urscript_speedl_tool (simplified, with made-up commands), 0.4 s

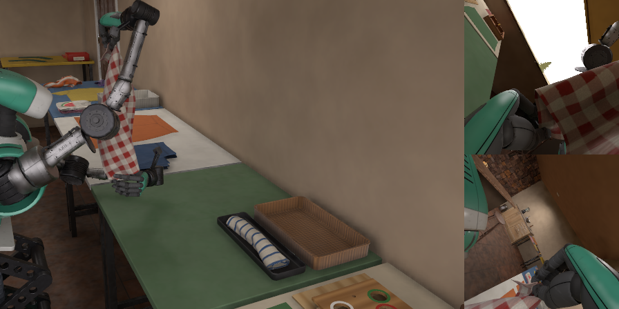R -380 175 1498, -25 77 58, -80 -51 33, 0, tips 15 39 125, 24 50 126, 4 50 125, -13 47 122, -28 49 110. L -369 611 1453, -83 -24 -50, -51 1 86, 0, tips 16 -42 125, 24 -51 126, 4 -47 125, -13 -47 122, -28 -49 109. Base. Camera 768, 1 33 94, 100 -3 0

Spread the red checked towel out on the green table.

right: speedl(in_tool([0.008, -0.009, -0.005, 0.02, 0.01, 0.07]), a=5)
right: rq_move(255)
right: set_thumb([0.000, 0.000, 0.000])
right: set_index([0.000, 0.000, 0.000])
right: set_middle([0.000, 0.000, 0.000])
right: set_ring([0.000, 0.000, 0.000])
right: set_little([0.000, 0.000, 0.000])
left: speedl(in_tool([-0.001, 0.014, -0.001, 0.04, -0.04, -0.02]), a=5)
left: rq_move(255)
left: set_thumb([0.000, 0.000, 0.000])
left: set_index([0.000, 0.000, 0.000])
left: set_middle([0.000, 0.000, 0.000])
left: set_ring([0.000, 0.000, 0.000])
left: set_little([0.000, 0.000, 0.000])
set_base([0.000, 0.000, 0.000])
